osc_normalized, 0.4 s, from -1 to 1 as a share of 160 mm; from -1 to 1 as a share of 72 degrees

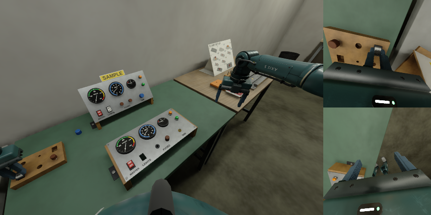R 591 -334 165, -1 0 -100, -39 -92 0, 94. L 301 546 45, 0 1 -100, -62 78 1, 17. Base. Head 0 40. Camera 114 0 528, 77 0 -64, 0 -100 0

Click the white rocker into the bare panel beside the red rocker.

[0.000, 0.000, 0.000, 0.000, 0.000, 0.000, -0.71, 0.002, -0.009, 0.170, 0.000, 0.000, 0.000, 1.00, 0.000, 0.000, 0.000, 0.000, 0.000]
